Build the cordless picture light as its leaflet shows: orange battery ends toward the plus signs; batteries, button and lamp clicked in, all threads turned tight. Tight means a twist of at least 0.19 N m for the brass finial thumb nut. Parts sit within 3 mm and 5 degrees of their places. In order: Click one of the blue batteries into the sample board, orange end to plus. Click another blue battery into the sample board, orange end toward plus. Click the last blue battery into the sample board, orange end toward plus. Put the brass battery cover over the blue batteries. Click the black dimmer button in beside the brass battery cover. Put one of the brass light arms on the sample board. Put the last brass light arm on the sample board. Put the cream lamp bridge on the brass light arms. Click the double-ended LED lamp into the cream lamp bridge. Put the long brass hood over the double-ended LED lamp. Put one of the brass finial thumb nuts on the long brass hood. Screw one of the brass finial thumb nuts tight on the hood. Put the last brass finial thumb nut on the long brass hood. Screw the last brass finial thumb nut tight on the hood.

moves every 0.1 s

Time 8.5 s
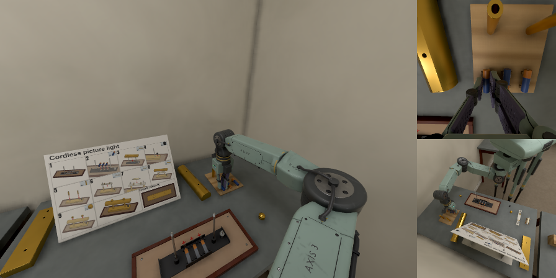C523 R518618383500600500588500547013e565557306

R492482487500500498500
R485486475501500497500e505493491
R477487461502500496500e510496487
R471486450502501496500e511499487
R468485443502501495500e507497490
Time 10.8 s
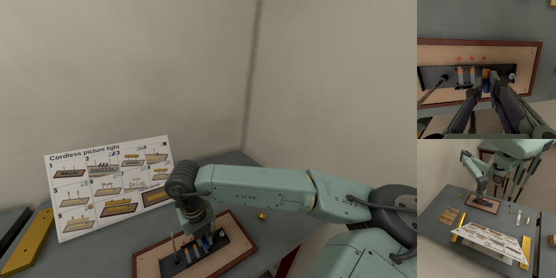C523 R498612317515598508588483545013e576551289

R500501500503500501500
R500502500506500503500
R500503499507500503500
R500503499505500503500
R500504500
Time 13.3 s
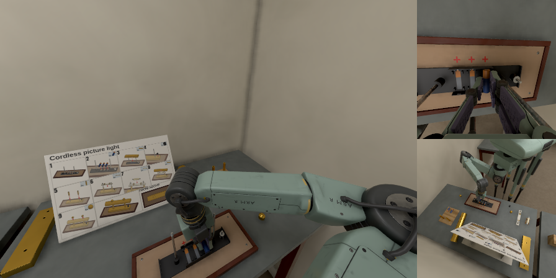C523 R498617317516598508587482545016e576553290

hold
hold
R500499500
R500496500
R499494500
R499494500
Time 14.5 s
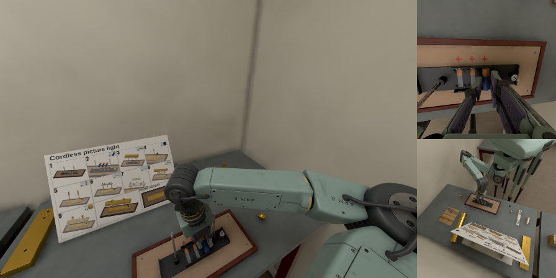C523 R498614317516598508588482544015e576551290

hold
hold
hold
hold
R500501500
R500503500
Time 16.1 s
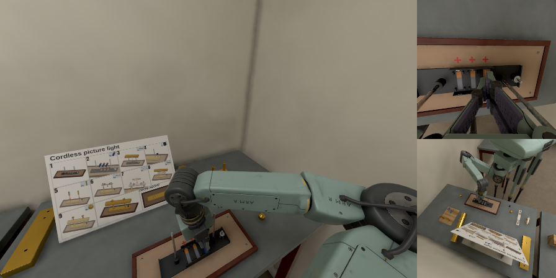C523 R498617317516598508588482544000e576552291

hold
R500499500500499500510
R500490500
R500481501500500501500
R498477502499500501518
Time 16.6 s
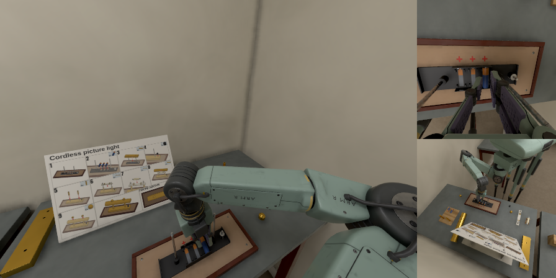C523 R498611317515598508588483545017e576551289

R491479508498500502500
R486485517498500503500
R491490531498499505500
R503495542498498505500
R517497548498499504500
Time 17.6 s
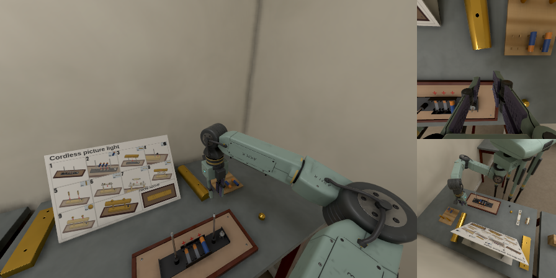C523 R510604359503600501588497547026e574557296

R532496555500500501500
R531497553500500502500
R529500550
R526504545500499501500
R520511534
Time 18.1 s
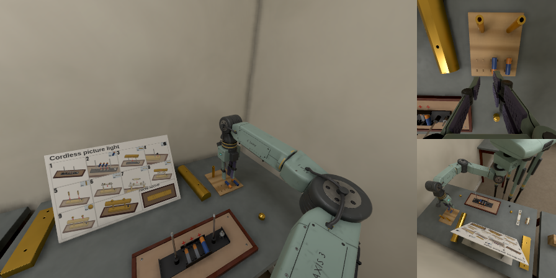C523 R525604384500600499588501547026e567560306

R513518522501500500500
R507518512
R502513505
R500506501
hold
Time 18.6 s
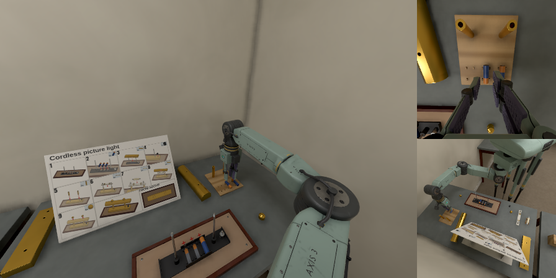C523 R527610388500600500588500547026e566564308

hold
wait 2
R500508500
R500516499e503512501
R500522499
R500521500500501500500
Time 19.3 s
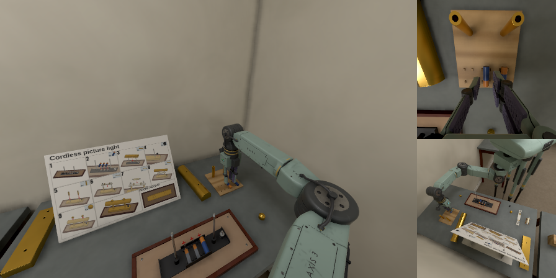C523 R527615388500600500588500547026e567568308

R500515500
R500510500
hold
R500502500
hold
R500500500500500500483
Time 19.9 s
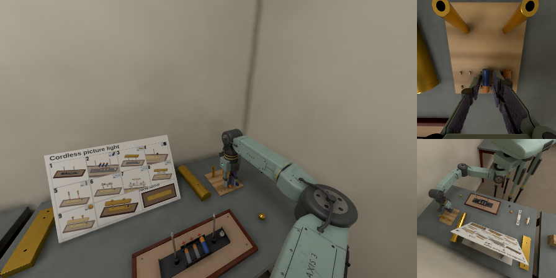C523 R527620388500600500589500546026e568570308

hold
hold
hold
hold
R500501500
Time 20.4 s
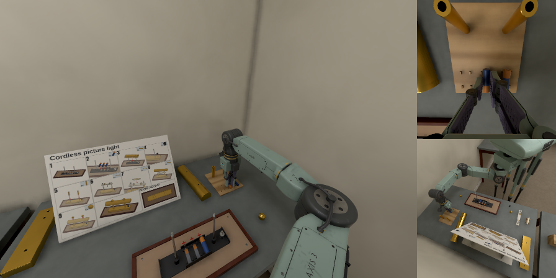C523 R527620388500600500589500547013e568570308

hold
hold
R500501500500500500490
hold
hold
hold
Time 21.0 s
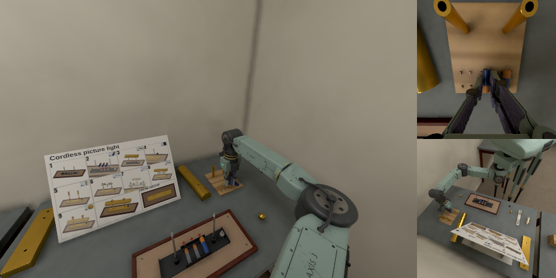C523 R527620388500600500589500547013e568570308

hold
R499494500
R498486499500498501500
R491482495500491501500
R484484489499482501500
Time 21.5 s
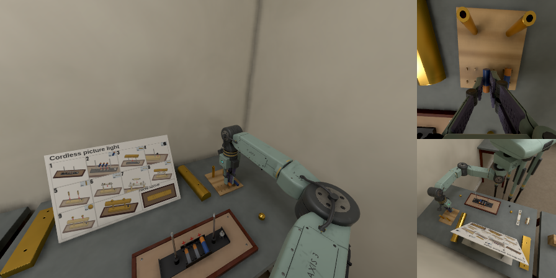C523 R525615387499600500584501554013e568568308

R474486484499472501500
R467486480499465502500
R464486475500460502500e499494499
R467488473500459503500e500487496
R472491470500459503500e503491494
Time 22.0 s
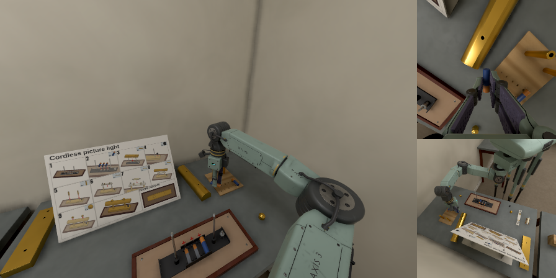C523 R509608375497600499534502594013e567564307

R476493468500459504500
R479495466500458504500e507502493
R481496465500458503500e507494490
R484497464501459503500e508498490
R486498463501459504500e510508491
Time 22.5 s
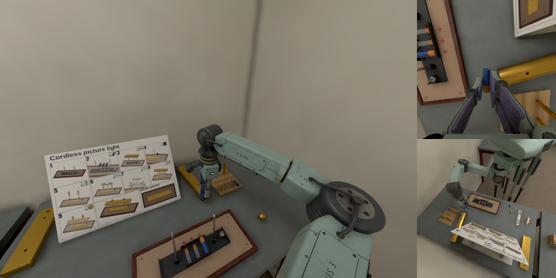C523 R499606357493600497461500592013e571563303

R487499462501459504500e511514492
R488500462502459504500e510502488
R489501461502459504500e509501488
R490500461502459504500e509509491
R490501460502458505500e508516494
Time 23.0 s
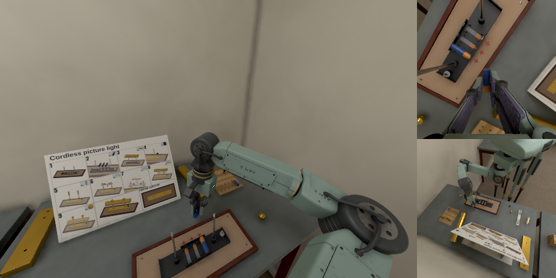C523 R493606336489599495409492541013e576567298

R490501461503459505500e508505490
R490501461503460505500e506505492
R491500462503461504500e505512497
R492501467503465504500e502519502
R493502472503470504500e500518503
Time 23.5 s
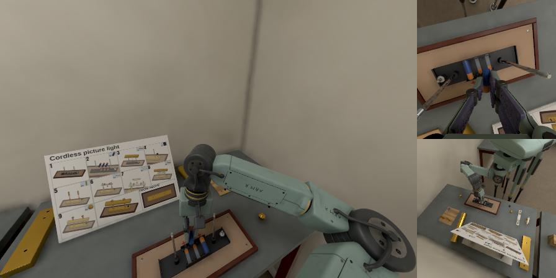C523 R488606318486599493404484475013e579572295

R494506478502477503500
R495510483501483502500
R497512491501491501500
R499511497500496501500
R500507500
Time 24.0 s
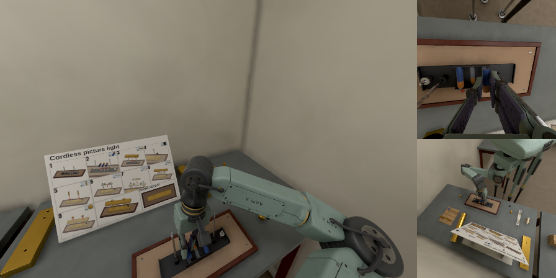C523 R487611312484598492413482455013e579580296

hold
R500500500
hold
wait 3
R501501500504500501500
R501502500507500503500
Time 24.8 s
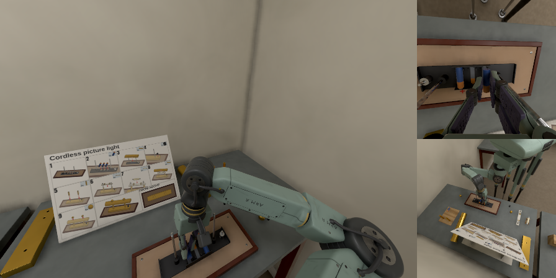C523 R487612312484598493412483455013e580581295

R500502499507500504500
R500503500505500503500
R500504500
R500506500
R500505499
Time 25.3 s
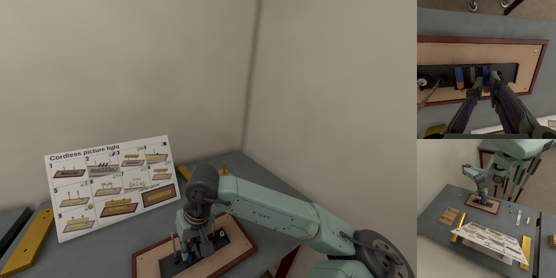C523 R487613312480598501413483453013e582584292

R501504499
R501502499
R501502499
R500502499497500498500
R500503500494500497500
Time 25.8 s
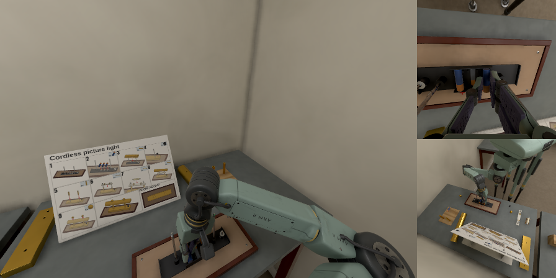C523 R487615311480598500413483454013e582585291

R500505500493500496500
R500505500494500497500
R500504500
hold
hold
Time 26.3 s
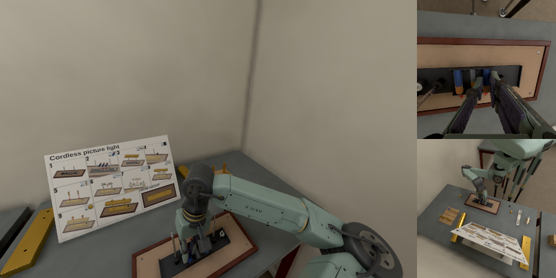C523 R487617312484598492412483455013e580584295

R500500499
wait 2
R500500499500500500510
R500500499500500500504
hold
R500500500
R500499500
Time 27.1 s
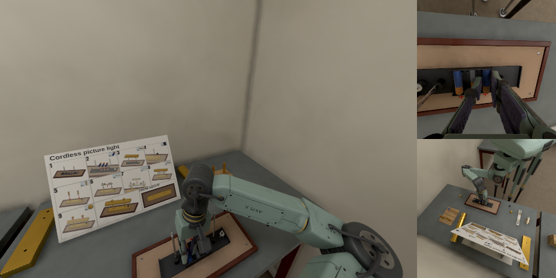C523 R487617312484598492412483455017e580584295

R501495500
R501493501
R500494501
R500497500
hold
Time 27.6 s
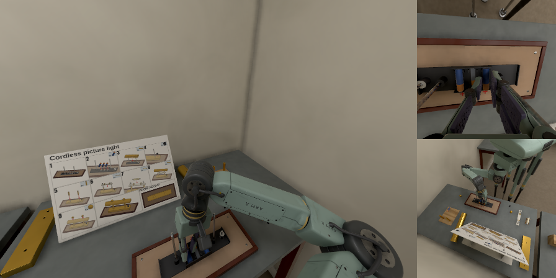C523 R487614312484598492412483455017e580582295

hold
R500500500500500500489
hold
hold
hold
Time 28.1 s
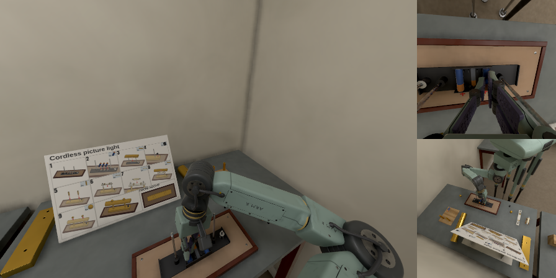C523 R487614312484598492412483455002e580582295

hold
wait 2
R500502500
R500505500
R500507500
R500507500
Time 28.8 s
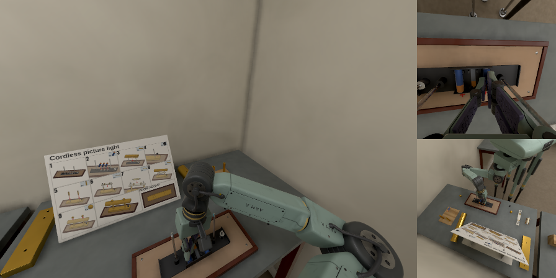C523 R487615312484598492412482455001e580583295

R500509500
R500510500499500500497
hold
hold
hold
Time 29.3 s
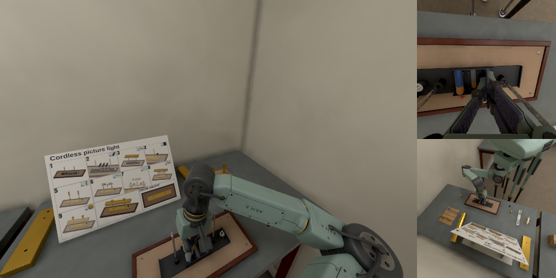C523 R487617312484598492412482455000e580585295

hold
hold
R499497500500500499510
R500487501500501499520
R500472506500505499500
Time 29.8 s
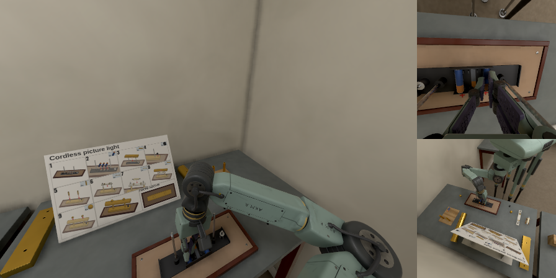C523 R487614312485598492412483456011e580583295

R501461514499512499500e497458498
R501466527497522497500e496445494
R503477538496531496500e492451496
R504490545495537496500e490466501
R507497547496541496500
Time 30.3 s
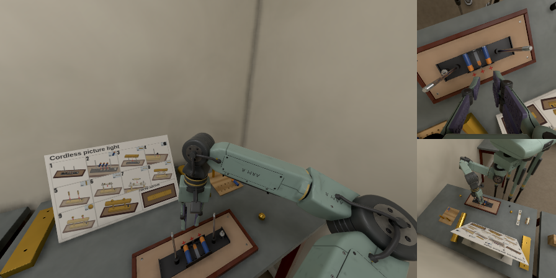C523 R488600327487599493401486496026e576561295

R512500547496543495500e491484505
R516501544497543495500e493488504
R520502541497543495500
R523502538498542495500
R526502538498543496500
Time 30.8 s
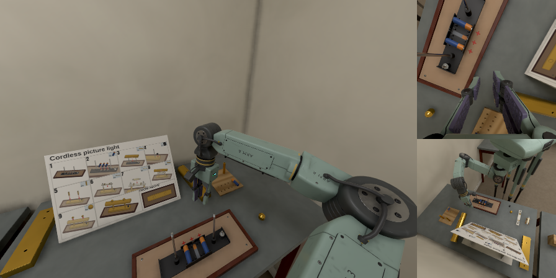C523 R497601349491599494426497567026e572553296

R528501536498543496500e496494501
R530502536498543496500e496497503
R530502534499542496500e497505507
R531502534499542496500e497505507
R531502533499542496500e495500506
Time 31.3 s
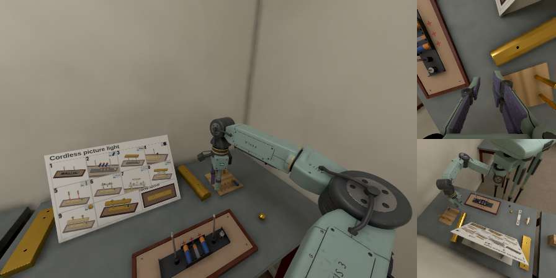C523 R512601368494600496493503600026e570552299

R532502533500542496500
R532501533500543496500
R532501533500542497500
R531502532501541497500
R528503529501537497500
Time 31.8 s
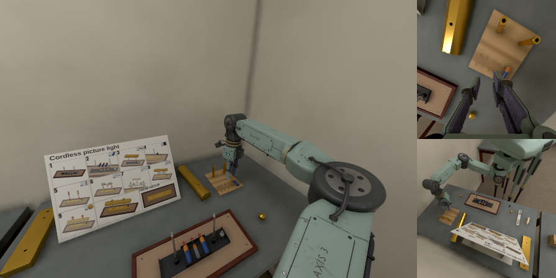C523 R528602384497600498564503577026e565550303

R524505524501531498500
R517512518501523498500
R512519512501516498500
R505518506501508499500
R502514502
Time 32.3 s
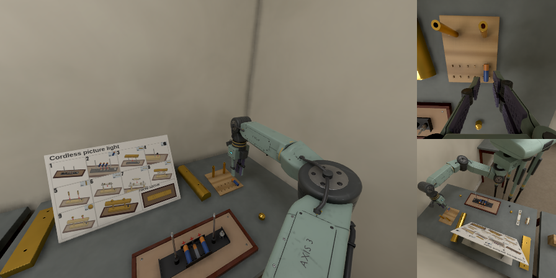C523 R536608393500600500588500548026e562553307

hold
hold
R500500500
hold
hold
R499508500
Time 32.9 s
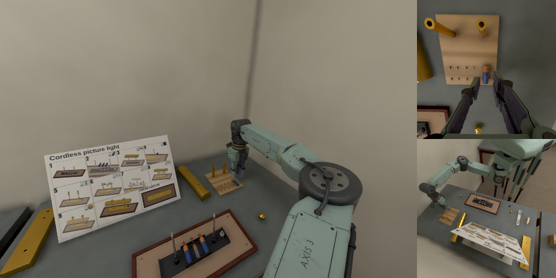C523 R536610393500600500588500548026e563553307

R499516500
R499521500
R500521499500501500500
R500516499
R500510500
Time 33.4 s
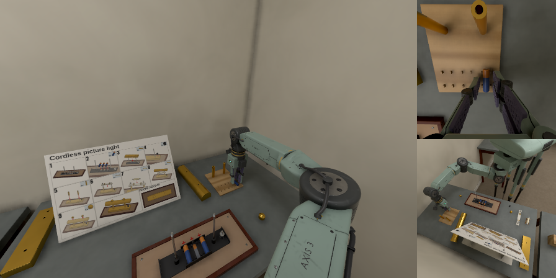C523 R536619393500600500588500547026e565557307

R499504500
hold
hold
R500500500500500500483
hold
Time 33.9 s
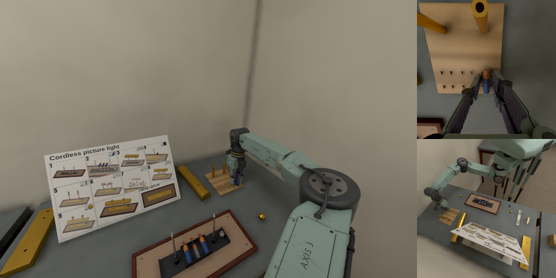C523 R536620393500600500588500547023e565558307

hold
hold
hold
hold
hold
R500501500500500500490
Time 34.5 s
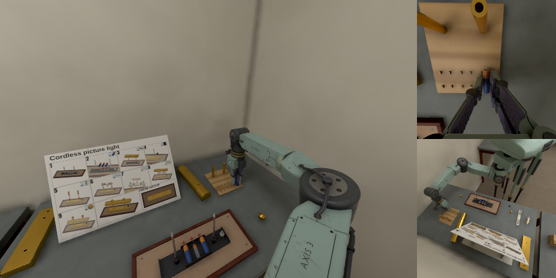C523 R536620393500600500588500547013e565558307

hold
hold
hold
hold
R500494500
